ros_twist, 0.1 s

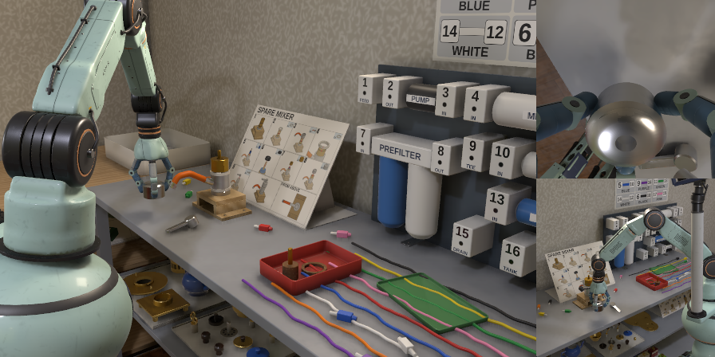R 375 399 82, 0 1 -100, 54 -84 -1, 54, tips 0 -34 146, 30 17 146, -30 18 146. Base. Camera -345 -907 547, 63 72 -29, 75 -66 -1

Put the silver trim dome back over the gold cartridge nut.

twist: {linear: {x: 0.029, y: -0.011, z: 0.176}, angular: {x: 0.01, y: -0.01, z: 1.14}}
gripper: {position: 0.039}
thumb: {thumb_x: 0.000, thumb_y: 0.000, thumb_z: 0.000}
index: {index_x: 0.000, index_y: 0.000, index_z: 0.000}
middle: {middle_x: 0.000, middle_y: 0.000, middle_z: 0.000}
cmd_vel: {linear: {x: 0.000, y: 0.000}, angular: {z: 0.00}}
